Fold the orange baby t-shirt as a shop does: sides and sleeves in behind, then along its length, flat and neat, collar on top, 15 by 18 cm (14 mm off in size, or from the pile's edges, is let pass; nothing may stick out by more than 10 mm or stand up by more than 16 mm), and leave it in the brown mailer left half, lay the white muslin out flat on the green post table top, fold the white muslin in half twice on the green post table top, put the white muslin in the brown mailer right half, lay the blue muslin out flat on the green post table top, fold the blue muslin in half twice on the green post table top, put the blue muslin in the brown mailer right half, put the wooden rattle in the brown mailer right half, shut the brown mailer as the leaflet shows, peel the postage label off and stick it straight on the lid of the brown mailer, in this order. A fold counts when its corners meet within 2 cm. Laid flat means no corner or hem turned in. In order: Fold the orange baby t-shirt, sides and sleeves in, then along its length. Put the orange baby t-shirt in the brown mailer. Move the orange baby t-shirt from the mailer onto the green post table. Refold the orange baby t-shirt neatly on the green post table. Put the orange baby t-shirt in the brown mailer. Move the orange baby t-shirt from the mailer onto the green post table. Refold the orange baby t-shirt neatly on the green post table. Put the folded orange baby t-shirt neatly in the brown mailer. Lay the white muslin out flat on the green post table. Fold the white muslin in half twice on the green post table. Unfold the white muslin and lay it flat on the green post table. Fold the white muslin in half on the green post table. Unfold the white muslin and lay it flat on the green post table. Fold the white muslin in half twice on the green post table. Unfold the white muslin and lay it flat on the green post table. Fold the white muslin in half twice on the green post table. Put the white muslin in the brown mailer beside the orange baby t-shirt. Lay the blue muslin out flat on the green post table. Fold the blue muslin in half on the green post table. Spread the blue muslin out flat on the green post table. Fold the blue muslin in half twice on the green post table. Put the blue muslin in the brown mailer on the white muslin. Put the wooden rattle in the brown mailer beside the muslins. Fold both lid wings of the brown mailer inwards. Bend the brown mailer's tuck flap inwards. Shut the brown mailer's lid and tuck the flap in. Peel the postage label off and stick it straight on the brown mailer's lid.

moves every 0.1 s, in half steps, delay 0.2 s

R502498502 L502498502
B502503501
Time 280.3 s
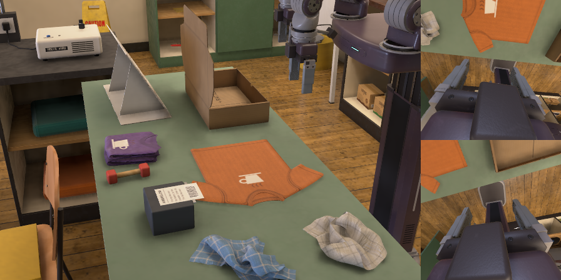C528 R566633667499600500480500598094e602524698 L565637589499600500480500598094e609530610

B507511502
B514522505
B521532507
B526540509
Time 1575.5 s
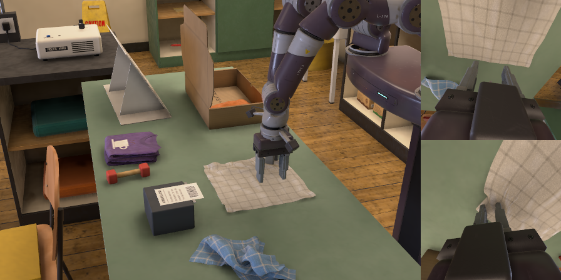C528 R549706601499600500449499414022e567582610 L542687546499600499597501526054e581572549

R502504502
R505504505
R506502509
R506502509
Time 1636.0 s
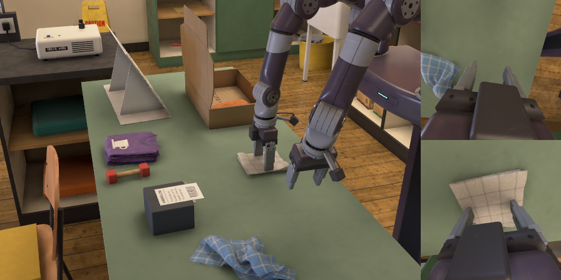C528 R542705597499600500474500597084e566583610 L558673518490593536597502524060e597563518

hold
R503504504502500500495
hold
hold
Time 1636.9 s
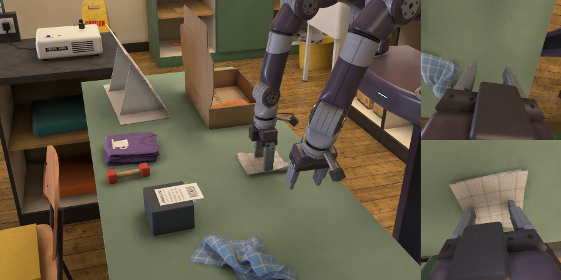C528 R542706597500600499475500597075e565583610 L558673518490593536597502524060e597563518

R503502504500500500496
hold
R502504502500500500496
hold
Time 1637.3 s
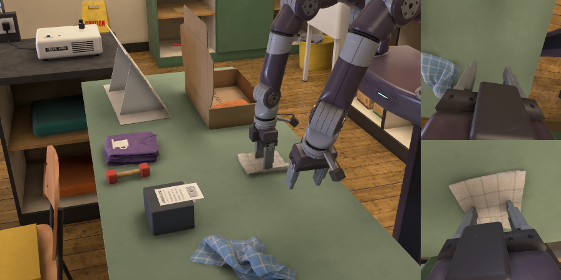C528 R542706597499600500475500597068e565584610 L558673518490593536597502524060e597563518

R502504502500500500496
hold
R503504504500500498496
hold
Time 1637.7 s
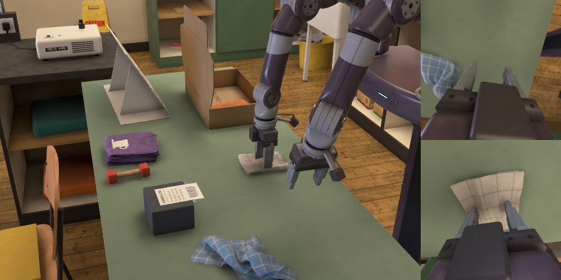C528 R542706597499600500474499597060e566584610 L558673518490593536597502524060e597563518

R502506502500500500495
hold
R503504504498500500496
hold
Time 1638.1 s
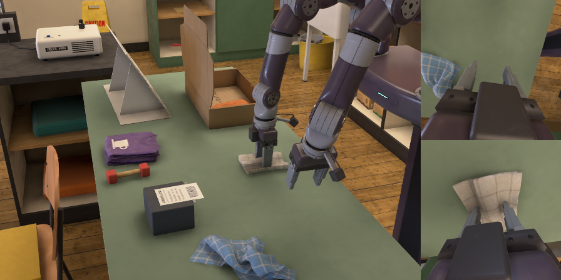C528 R542706597499600501474499597052e565584610 L558673518490593536597502524060e597563518

R502504502500500498496
hold
R504504501500500500496
hold
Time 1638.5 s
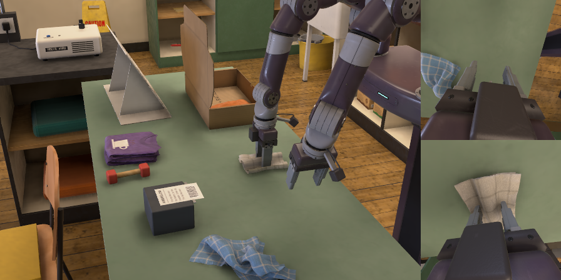C528 R542706598499600500474499597044e565584610 L558673518490593536597502524060e597563518

R502506502498500500495
R503504504
R505504503500500498496
hold
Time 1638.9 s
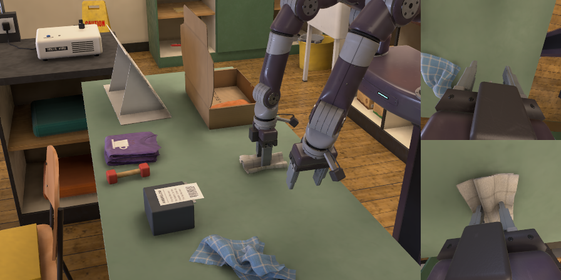C528 R542706597499600500474499597035e565584610 L558673518490593536597502524060e597563518

R502506502500500500496
hold
R504504501498500500495
hold
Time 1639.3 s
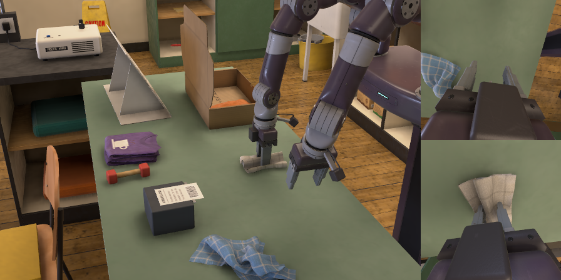C528 R542706598499600501474499597028e565584610 L558673518490593536597502524060e597563518

hold
hold
R502504502500500498496
R505502503
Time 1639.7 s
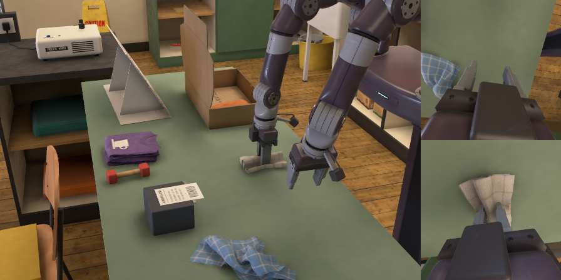C528 R542706597499600500474499597024e565584610 L558673518490593536597502524060e597563518

R505500503500502500496
R504502501
hold
R502504502
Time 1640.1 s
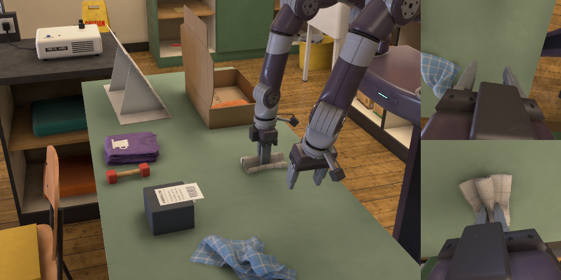C528 R542706598499600501475499597017e566584610 L558673518490593536597502524060e597563518

hold
hold
R502504502498500498495
hold
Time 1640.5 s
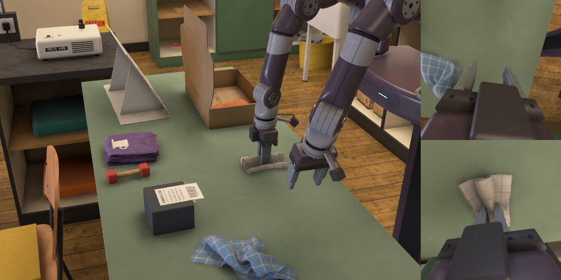C528 R543706598499600501475499597017e565584610 L558673518490593536597502524060e597563518

R505504503500500500500
hold
hold
hold
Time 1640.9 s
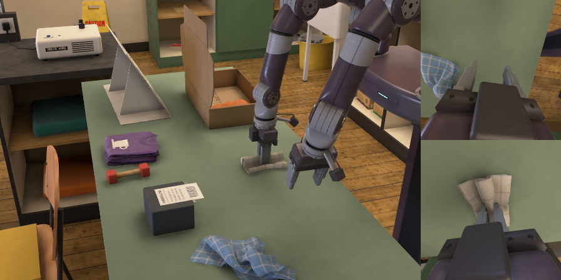C528 R543706598499600500475499597015e565584610 L558673518490593536597502524060e597563518

R502502502500500498492
R502500502
R504500501500500500494
R504502501498500500494
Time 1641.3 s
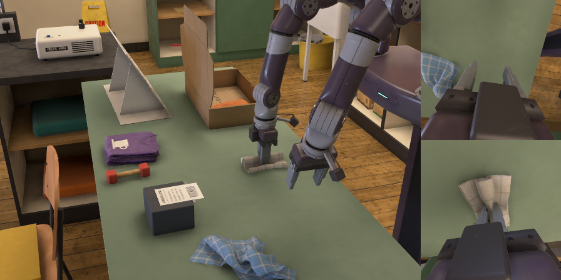C528 R543706598499600501475499597013e565584610 L558673518490593536597502524060e597563518

R502502502498500500494
R503502504500500500500
R502504502
hold
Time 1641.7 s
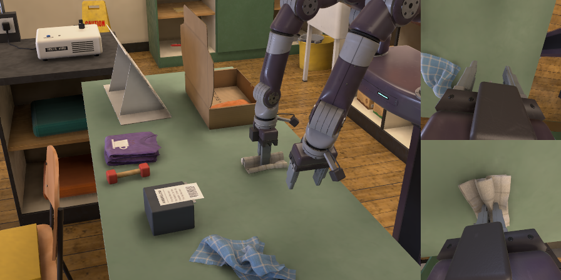C528 R543706598499600500475500597012e565584610 L558673518490593536597502524060e597563518

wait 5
R503502504
hold
R502504502
hold
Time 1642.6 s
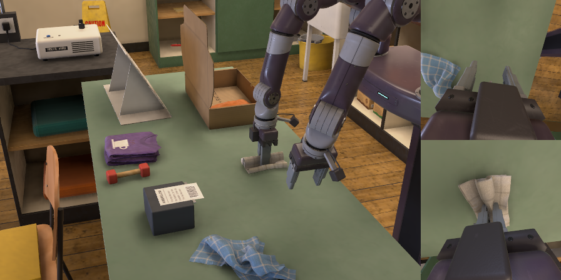C528 R543706598499600500474500597012e565584610 L558673518490593536597502524060e597563518

hold
R502500502
R502496502
R502490502
R502484502
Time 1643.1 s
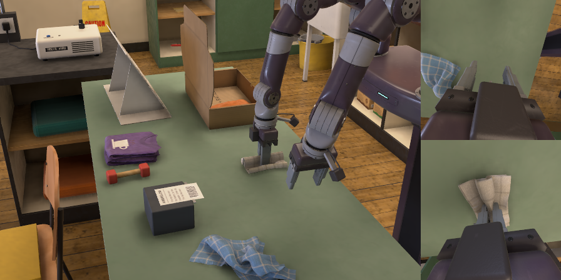C528 R543706598499600500474500597012e566583610 L558673518490593536597502524060e597563518

R502480502
R502480502
R500482502
R500484502
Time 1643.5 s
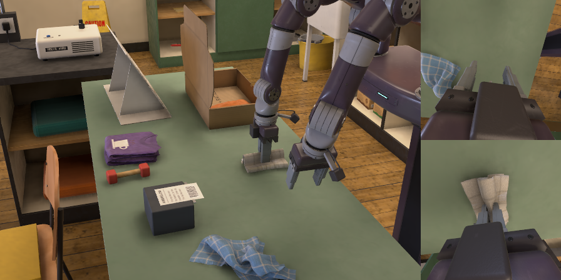C528 R543702598499600500475500597012e567580610 L558673518490593536597502524060e597563519

R500486502
R500490502
R502494502
hold
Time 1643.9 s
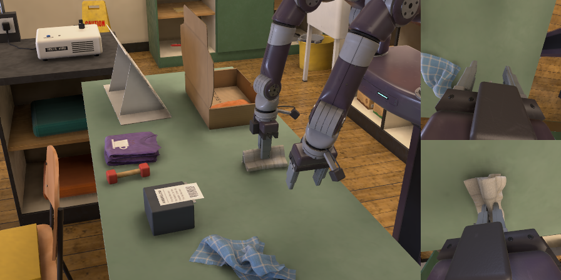C528 R543699598499600500475500597012e567578611 L558673518490593536597502524060e597563518

hold
hold
R500494502
R500488502
R500484502
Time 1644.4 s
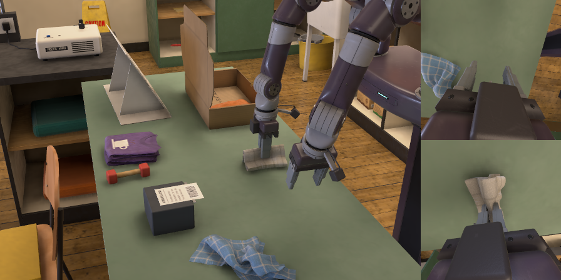C528 R543699598499600500475500597012e567577611 L558673518490593536597502524060e597563518

R502480502
R502476500
R502476500
R500476500
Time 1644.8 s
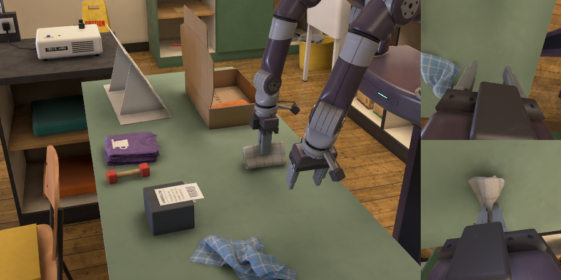C528 R543695598499600500475500597012e569574611 L558673518490593536597502524060e597563518

R500480502
R500484502
R500486502
hold
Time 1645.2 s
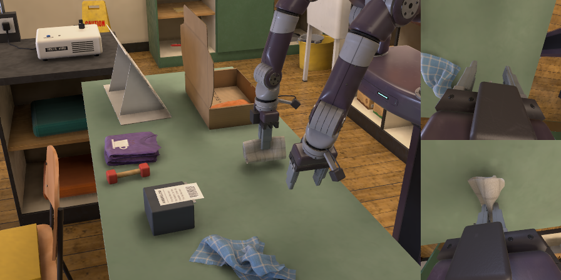C528 R543690598499600500475500597012e570570612 L558673518490593536597502524060e597563518

hold
hold
hold
R501490506
R502480510
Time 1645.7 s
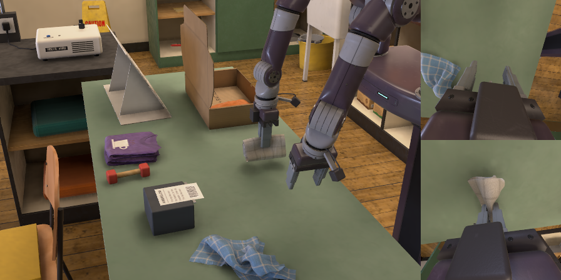C528 R543689598499600500475500597012e570570612 L558673518490593536597502524060e597563518

R500470512
R501464516
R501458518
R500456520
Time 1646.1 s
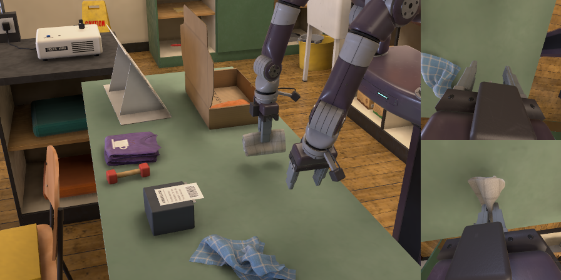C528 R542684600499600500474500597012e572564615 L558673518490593536597502524060e597563518

R500458520
R500462522
R499466529
R496470531
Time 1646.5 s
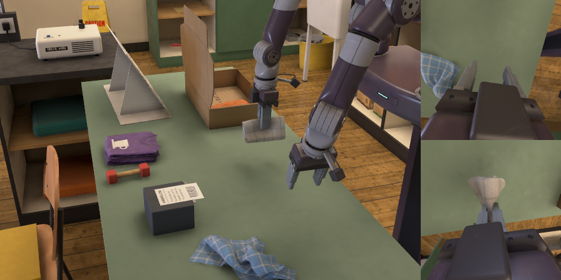C528 R542674604499600500475500597012e575557619 L558673518490593536597502524060e597563518

R495474536
R495476540
R496478543
R496478545
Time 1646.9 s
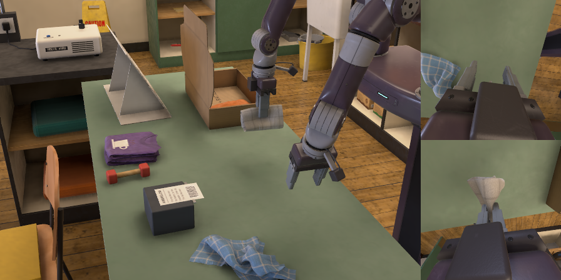C528 R541669612499600500474500597012e577553625 L558673518490593536597502524060e597563518

R496480543
R495482538
R497486529
R500490520
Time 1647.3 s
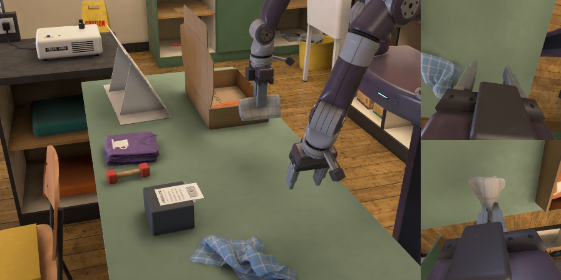C528 R540664621499600500475500597012e578549631 L558673518490593536597502524060e597563518

R500494512
hold
hold
hold
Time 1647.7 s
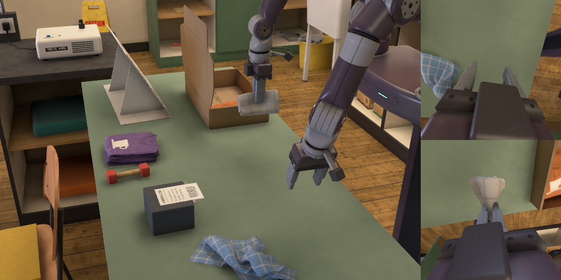C528 R539663624499600500475499597012e578549633 L558673518490593536597502524060e597563518

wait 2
B500499500
B500494500
B499486500
B499477500
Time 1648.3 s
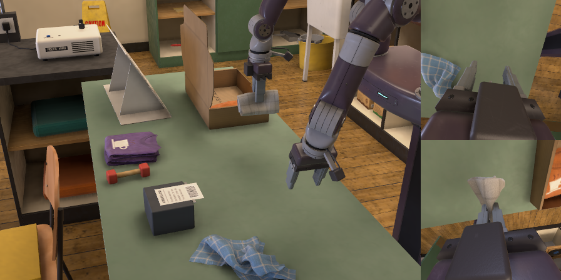C528 R539663624499600501475499597012e578549634 L558673519490593536597502524060e597563520

B499468500
B498460500
B498454500
B498448500
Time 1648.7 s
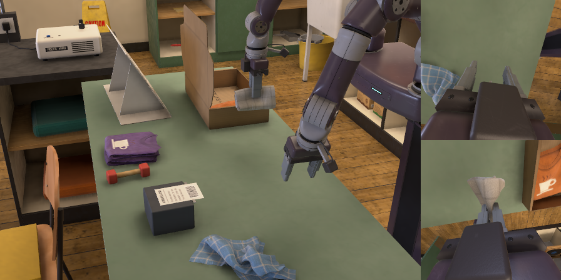C528 R536663638499600501475499597012e575549647 L555673532490593536597502524060e594563533

B497442500
R500498502 B497438500
B497435500
B497432499
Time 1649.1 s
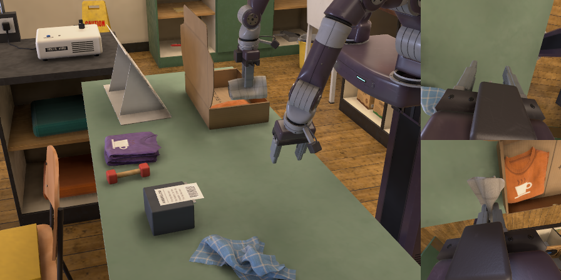C528 R531663663499600501475499597012e570549671 L550673557490593536597502524060e589563557

B497432499
B497433500
B497434500
B497437500
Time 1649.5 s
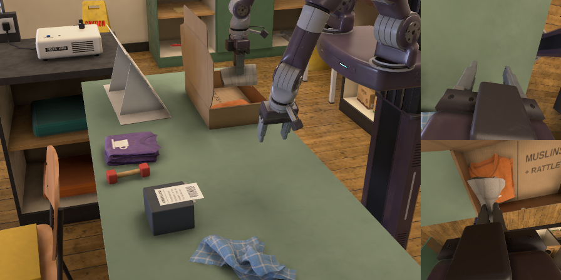C528 R525663693499600500475500597012e565549701 L544673587490593535597502524060e583563587

B497441500
B498446500
B498452500
B498459500
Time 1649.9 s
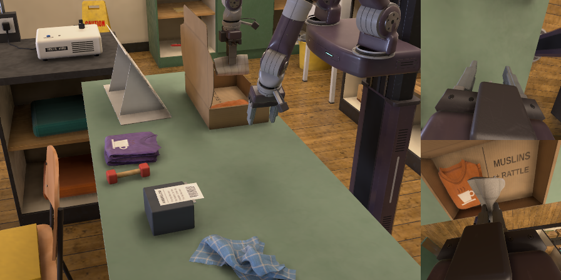C528 R520663719499600500475500597012e559549727 L539673613490593535597502524060e578563613

B498466500
B499474500
B499483500
B500492500
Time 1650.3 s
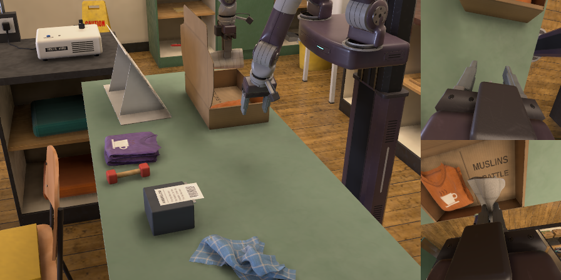C528 R517663735499600500475500597012e556549742 L536673629490593535597502524060e575563628

hold
hold
hold
hold
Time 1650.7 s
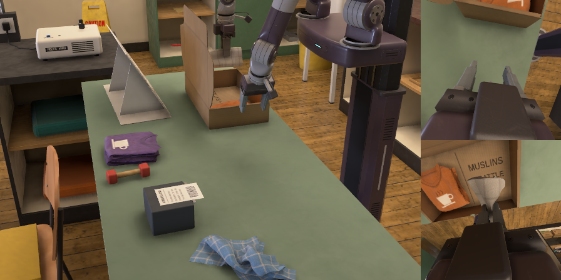C528 R516663736499600500475499597012e556549744 L535673630490593536597502524060e574563630

hold
hold
hold
hold
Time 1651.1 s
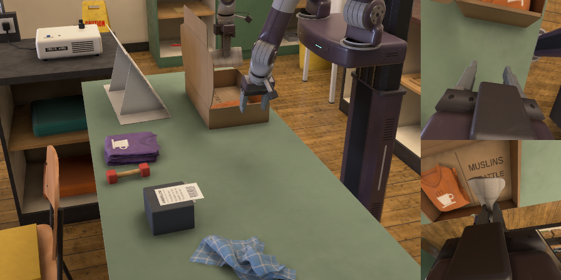C528 R516663736499600500475499597012e556549744 L535673630490593535597502524060e574563630

R494504501
R484510503
R474514503
R470518502500498500500
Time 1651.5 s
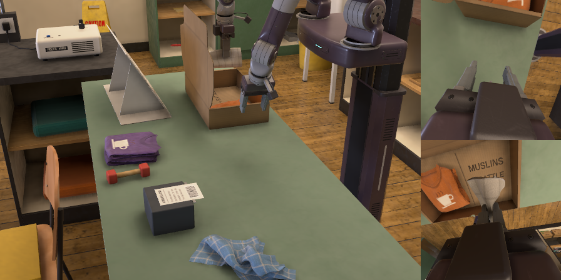C528 R514664736499600500475499597012e554550744 L535673630490593536597502524060e574563630

R468524502
R466528502500498502500
R468532502
R470534504
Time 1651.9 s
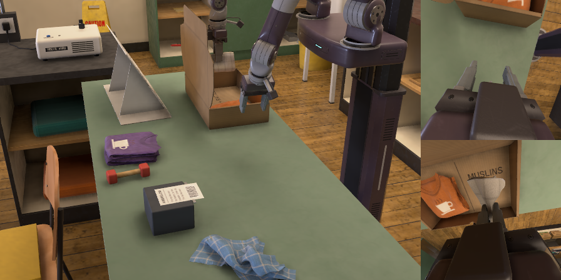C528 R507670736500600501473499596012e547556744 L535673630490593535597502524060e574563630

R474538505498498502500
R478542504
R488544502
R496544501
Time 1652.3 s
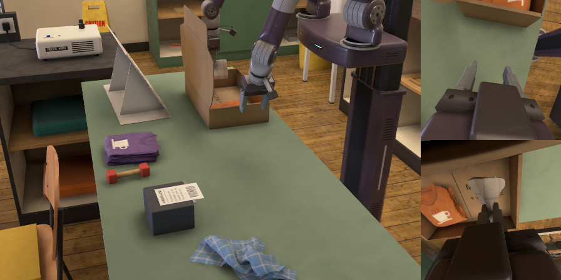C528 R500679737499600500472500596012e541565744 L535673630490593535597502524060e575563630

R502542500
R502538500
R502530500
R502522500
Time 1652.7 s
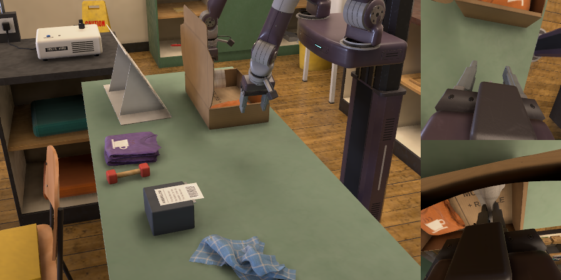C528 R500689737499600500472499596012e537573743 L535673630490593535597502524060e575563630

R504516497
R503514495
R505514495
R505512493
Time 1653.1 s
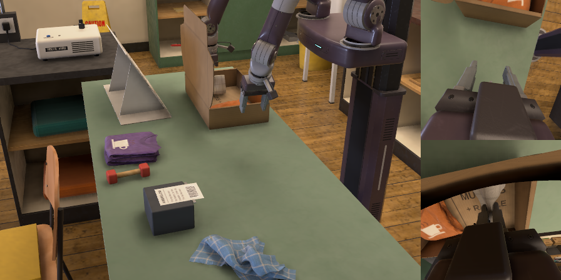C528 R500693736499600500472499596012e536576743 L535673630490593535597502524060e575563630

R504510491
R505512493
R505512493
R502510491
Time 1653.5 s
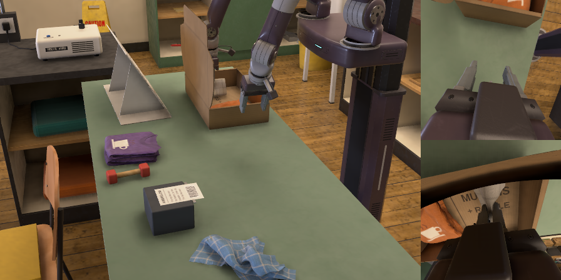C528 R501696734499600500472499596012e535579741 L535673630490593535597502524060e575563630

R502510491
R502512491
R505512493
R505510495
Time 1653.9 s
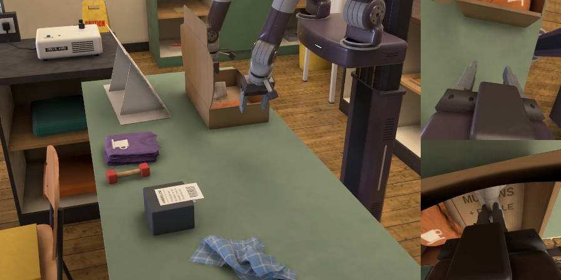C528 R501699732499600500472499596012e535581740 L535673630490593535597502524060e575563630

R504506497
R502502500
hold
hold
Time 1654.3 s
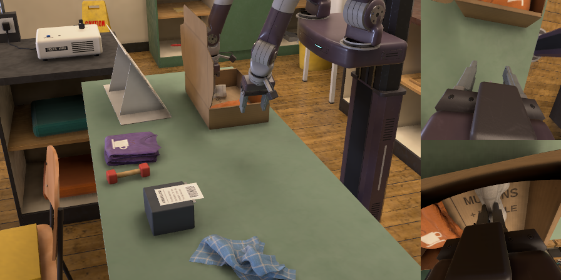C528 R501701731499600500472499596012e535583739 L535673630490593536597502524060e575563630

hold
R501496504
R501496506
R500496510
R499496514
R497498517
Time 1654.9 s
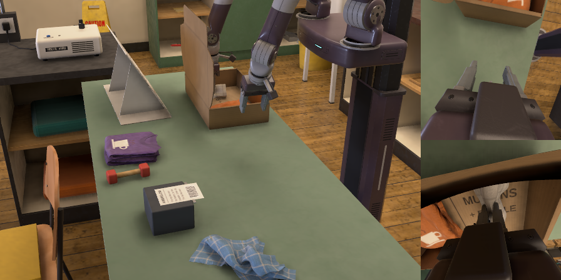C528 R501701732499600500472500596012e535582740 L535673630490593536597502524060e575563630

R497502519
R499506516
R499508514
R498510513
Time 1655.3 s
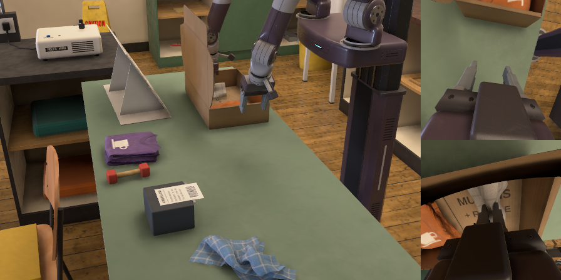C528 R500701736499600500472500596012e534583742 L535673630490593536597502524060e575563630

R498510511
R501508506
hold
R506506501500500498500
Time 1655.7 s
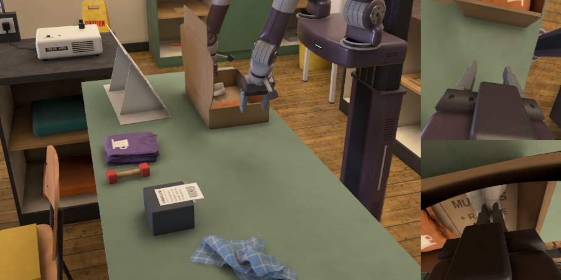C528 R499703738498600500472499596012e533584743 L536673630490593536597502524060e574563630

hold
R506506501500500498510
R508502500
R508498499498500500495
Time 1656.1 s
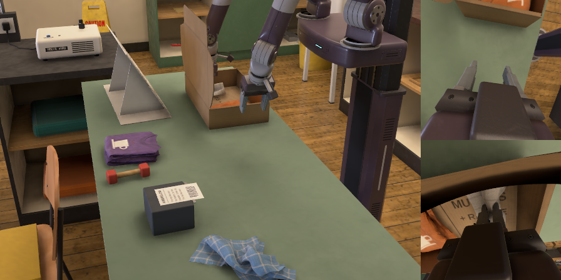C528 R499703738499600501472499596023e533585743 L535673630490593536597502524060e574563630

R507498497
R505500495500500500506
R503502493
R503502493500500500510
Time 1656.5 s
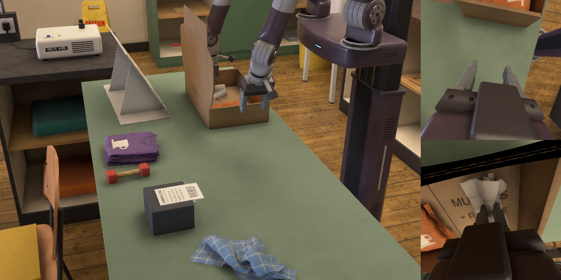C528 R501703737499600500472499596020e534584743 L535673630490593535597502524060e575563630

R503500495
R503500495500500500506
R503502493
R503502493500500500506
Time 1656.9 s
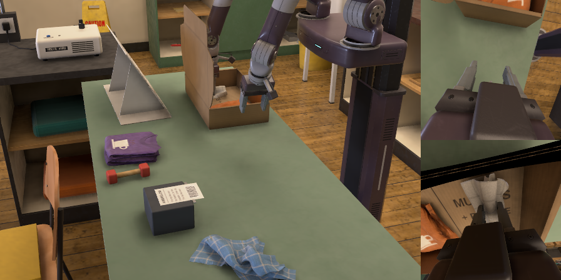C528 R501704736499600501472499596036e534585742 L535673630490593535597502524060e575563630

R503502495
R503502495500500500506
R505502495
R505502493498500500506
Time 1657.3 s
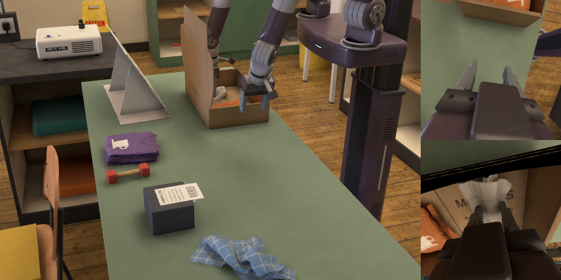C528 R501705734499600501472499596048e534586741 L535673630490593535597502524060e575563630

R505502493
R503502495500500500507
R503502495
R505502493500500500506
